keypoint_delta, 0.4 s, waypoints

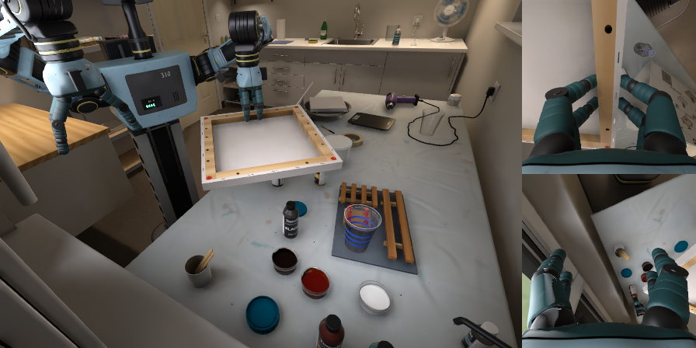R -330 195 450, 0 100 0, 76 0 65, 112, tips 19 -66 131, 19 66 131, -19 66 131, -19 -66 131. L -42 271 705, 0 100 0, -19 0 98, 21, tips 19 18 129, 19 -19 131, -19 -20 131, -19 18 130. Base. Camera 602, -3 57 82, 100 6 0

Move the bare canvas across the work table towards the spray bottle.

R501500501499499499499500499 L501499502502501482497500511t500467482i500552450m500552452r500450459 B479467499
